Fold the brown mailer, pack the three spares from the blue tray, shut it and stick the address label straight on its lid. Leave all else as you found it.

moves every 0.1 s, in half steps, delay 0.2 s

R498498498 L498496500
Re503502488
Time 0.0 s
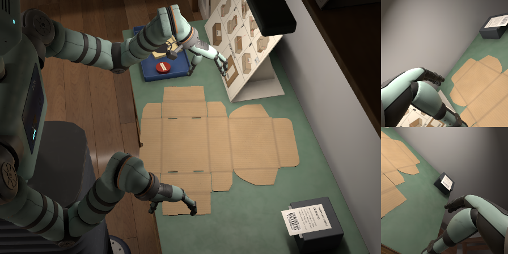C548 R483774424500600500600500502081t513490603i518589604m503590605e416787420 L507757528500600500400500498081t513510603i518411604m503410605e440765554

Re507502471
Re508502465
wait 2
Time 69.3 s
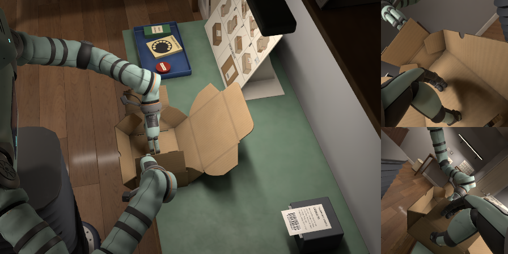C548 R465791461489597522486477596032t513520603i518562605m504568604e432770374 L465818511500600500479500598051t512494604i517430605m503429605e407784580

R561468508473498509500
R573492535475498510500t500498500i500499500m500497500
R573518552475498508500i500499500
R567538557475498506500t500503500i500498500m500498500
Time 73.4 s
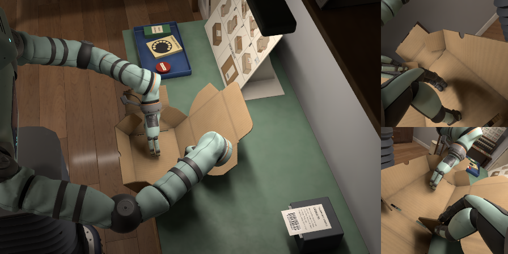C548 R491805476477596482485514598000t512529604i518539604m502542605e455760413 L465818511500600500479500598051t512493604i517429605m503429605e407784580

R471506493505494466500
R473508493505496466500
R472510495505496468500
R474512495505494468500
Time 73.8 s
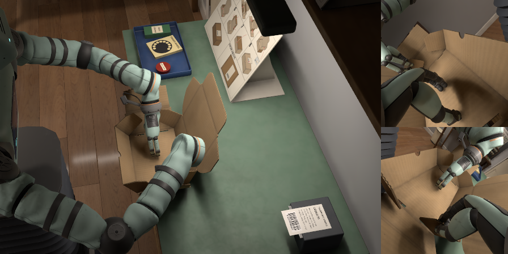C548 R486806474503599486484515598000t512530604i517539604m502542605e451764400 L465818511500600500479500598051t512493604i517429605m503429605e407784580

R477514494505494468500
R479516494505496474500
R484512496504498482500
hold
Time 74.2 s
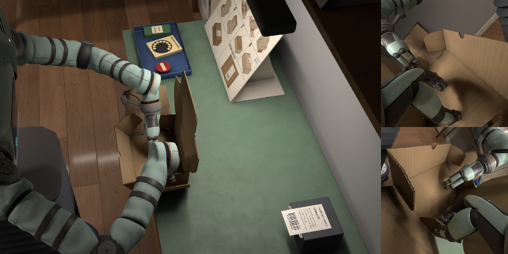C548 R481809474528596490484514598000t512530604i517539604m502541604e445769391 L465818511500600500479500598051t512493604i517429605m503429605e407784580

R498504500
hold
hold
hold
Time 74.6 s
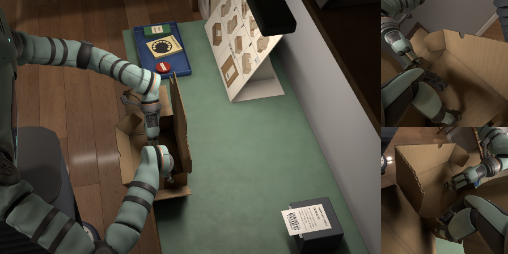C548 R480810474533594492484514598000t512530604i517540604m502541604e443771389 L465818511500600500479500598051t512493604i517429605m503429605e407784580

L498500502t501501501i500498501m500498501
L498486502500498502500t501502501i500496501m500497501
L496472500496484504500t501504500i500496500m500496500
L494462499493470505500i500497500
L494460499493466505500t500503500m500498500
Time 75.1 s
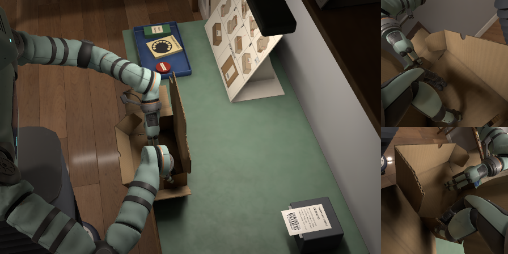C548 R480810474533594492484514598000t513530604i517539604m502541604e443771389 L465816511499600499477501597055t512495605i517426606m503426605e408784581

L494462497491464507500
L494464497491464507500t500501500
L492466499491466507500t500503500i500496500m500496500
L490468503491470505500t500505500i500494500m500494500
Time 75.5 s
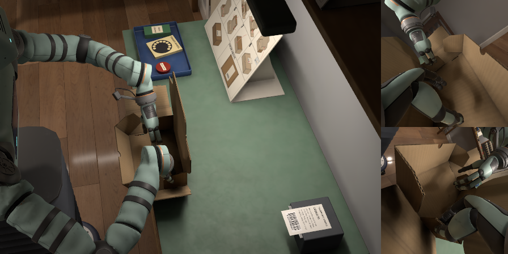C548 R480810474533594492484514598000t513530604i517540604m502541604e443771389 L464808511495600492451504587061t512498605i517424606m503424605e406781585

L489472507493474505500t500503500i500497500m500497500
L487476507495474506500t500507500i500494500m500494500
L487478507493474505500t500504500i500497500m500496500
L487478507493476505500t500508498i500493498m500492499e489500509
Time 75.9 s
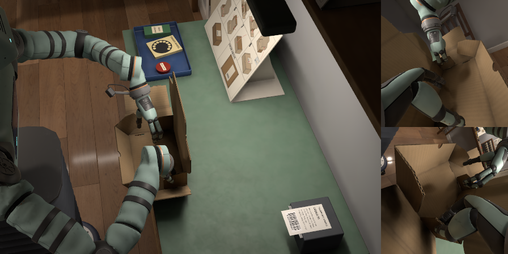C548 R480810474533594492484514598000t513530604i517540604m502541604e443771389 L462802512493599486433506574070t512502605i517419606m503419605e404779588

L487478509495476506500t500503499i500498499m500496500
L487478509495474506500t500507497i500491496m500492498
Rt502521490i499486493 L485478507493474505500t500502499i500496498m500499500
L483484508490474503500t500506497i500491496m500495498
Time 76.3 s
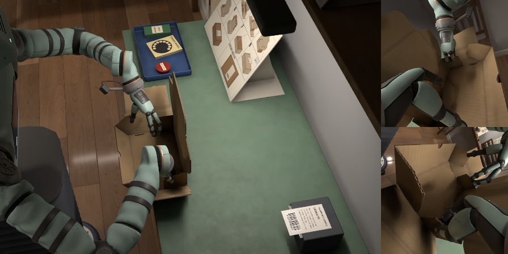C548 R480810474533594492484514598000t513530604i517540604m502541604e443771389 L459797513493598480419506559081t512509604i517416606m503412605e401778591

L483494512488472503500t500506497i501491495m500494497
L480502514486470503500
L480508514484468502500t500501499i500495497m500499499
L481508512484468502500t500504498i500490494m500496498
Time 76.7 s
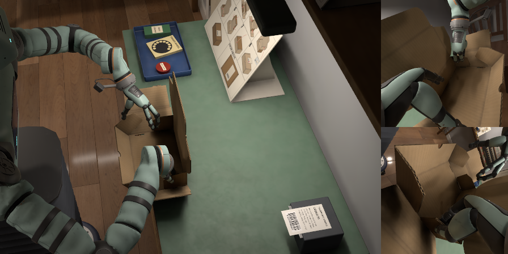C548 R480810474533594492484514598000t512530603i516540604m502541604e443771389 L456795515495596471409507540081t512516600i518409604m503405602e397778595

L483508512484468500500t499504498
L483508512484468500500t500503498e454538493
L483508510484468500500t501500500i500498498m501500500
L485508511484466500500t501504497i500493495m500497497
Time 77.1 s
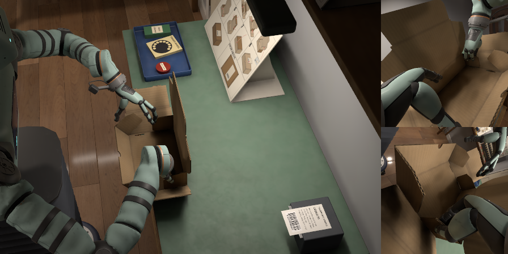C548 R480810474533594492484514598000t512530603i516540604m502541604e443771389 L452797518503591458402510515081t512519599i518403600m503401600e387783596

L487506509482466502500t499504498i500493495
L487506509482468502500t499503498m500497498
L489504509484468500500t500499500i501497497m500500501
L489504507484468500500t501503498i500496496m500497498
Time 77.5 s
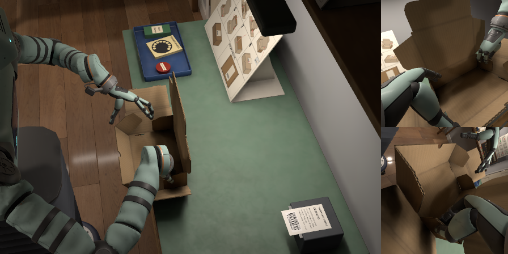C548 R480810474533594492484514598000t512530603i516540604m502541604e443771389 L450799520514585448401509488081t512523596i517399598m503399598e377792594

Rt501521491m502493496 L491506507484468498500t501500500i500498498m500500499
L491510505491474491500t500504497i500496495m500497497
L492516501500484484500
L494522499508492477500
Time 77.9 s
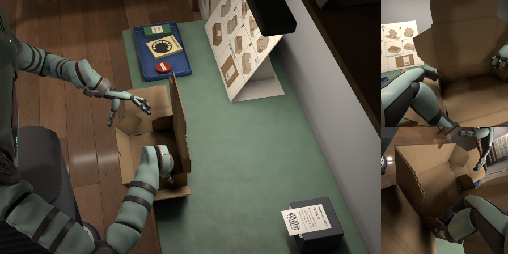C548 R480810474533594492484514598000t512530603i516540604m503541604e443771389 L448800522528578443407507463081t513524596i517398598m503397597e369799588

Rm501494497 L498524500513496471500i500499498
L512516501
L528508503
L538500506497502508500
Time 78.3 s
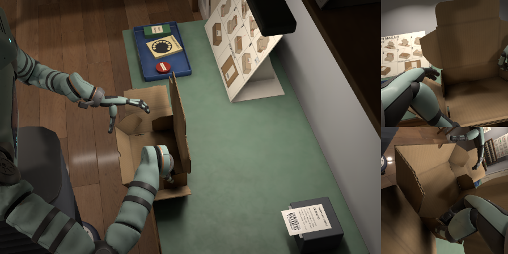C548 R480810474533594492484514598000t512530603i516540604m503541604e443771389 L448805523544574450412524459081t513527593i518395594m503395595e357804583

L537496508492502515500e555484516
Rm500496498 L525496507495500512500t500499501
hold
hold
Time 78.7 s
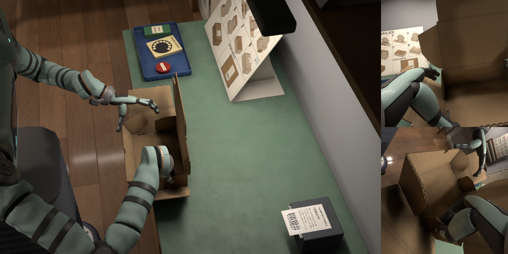C548 R480810473533594492485514598000t512530603i516540604m504540604e443771389 L456805524538575447410517459081t514528593i518396594m503395595e365803585

Lt497499501
L502500498500502500500
L506502501500510502500t497499501
L512506503497518506500
L514506503497518508500t496498500
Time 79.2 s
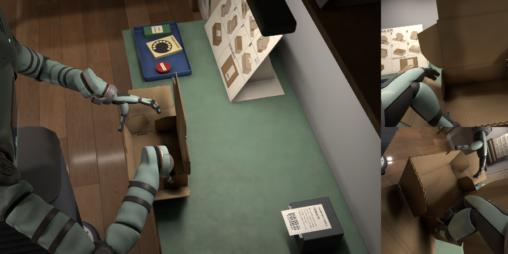C548 R480810473533594492485514598000t512530603i516540604m503540604e443771389 L456805524537576446410516460081t514527594i518396594m503395595e367802585

L512506501497512508500t494498500
L509508493497502508500t492498501
L508508485499492506500t492496502
L508508477500490504500t494497501i500498499
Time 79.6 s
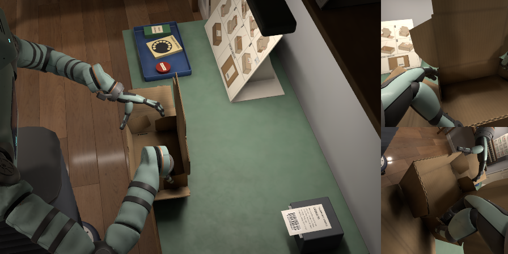C548 R480810473533594492485514598000t512530603i516540604m503540604e443771389 L458806524526576441405509470081t517529592i518396594m503395595e371796591

L509510469500488502500t497495503i500501501m500502501
L509512471500480500500t499495503
L509514475500476498500
L508512483500482498500t498494503i500502501
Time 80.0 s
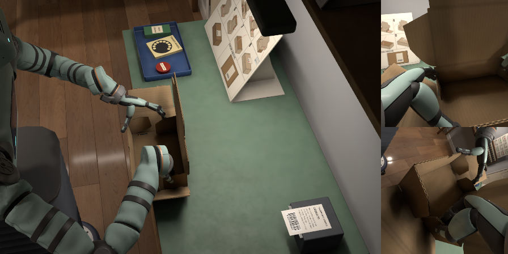C548 R480810474533594492485514598000t512530603i516540605m503540604e443771389 L460807520526577441407503464081t514528592i518395593m503395595e376800586

L503506492
Lt500496503
hold
hold
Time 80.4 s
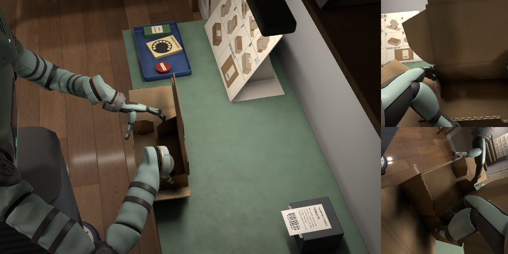C548 R480810473533594492485514598000t512530603i516540605m503540604e443771389 L461808517532576444412503453081t512526593i520396594m502395595e376806577

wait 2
R498498502t501517494i500489495m501497499
R498498504t500506499i500496499m500499500
R498498504t500499500i500501500m500501500 Lt500498501
R498498504t500501500 Lt500499500
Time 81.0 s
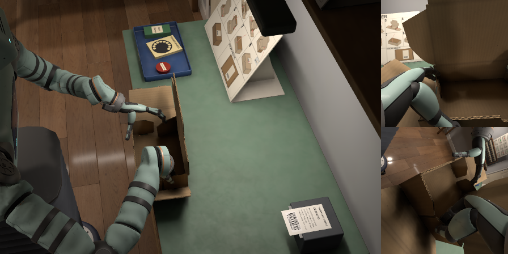C548 R480810473533594492485514598000t512529603i516540605m503540604e443771389 L461808517533576444412504453081t513525595i520396594m502395595e376806577

R498498504t500501499 Li498501500
R498494504i500501500 Li498500500m501501501
R494474503508500505500t500499499i500504500m499504500
R490452499517500508500t501499499i500506500m499506500 Lt500496502i498502501m501502501
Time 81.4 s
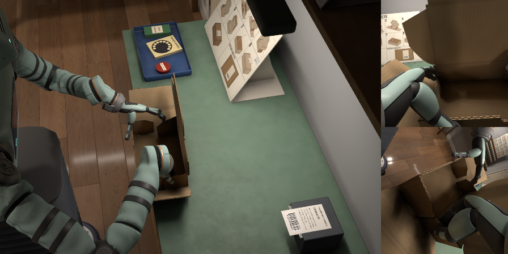C548 R480810474533594492484514598002t512526604i516540604m503541604e443771389 L461808517533576444412504453081t513526594i520396594m502395595e376806577

R489442493521500510500t501493500i500513501m500513501
R490440483523500512500t501497500i501508501m500508501
R495438469525500513500t500493501i501511501m501510501
R501440454525498513500t500497501i501505500m501505501
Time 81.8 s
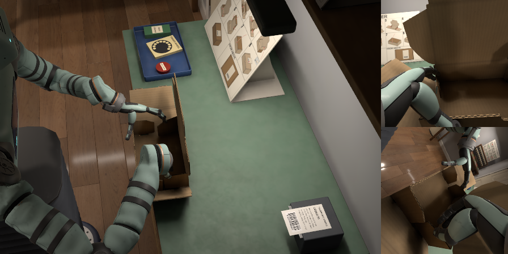C548 R478802474528596501484503599011t512524603i516547605m502548604e442768386 L461808517533576444412504453081t513525594i520396594m502394595e376806577

R504448442527498515500t500492501i501509500m501509501
R504460436527500515500t500498500i500503500m500503500
R505484428527500515500t500494500i500507500m500507500
R508504424527500515500t500499500i500502500m500502500
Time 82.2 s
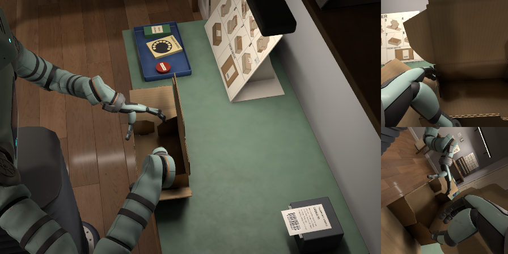C548 R477789465518596521484482597028t512517605i518557605m503558605e436765375 L461808517533576444412504453081t513524594i520396594m502394595e376806577

R508514422527500515500t500494500i500507500m500507500
R508520424527500515500t500498500i500503500m500503500
R507526428527500515500t500493500i500507500m500507500
R507534432527500515500t501499500i500502500m500502500e470544501
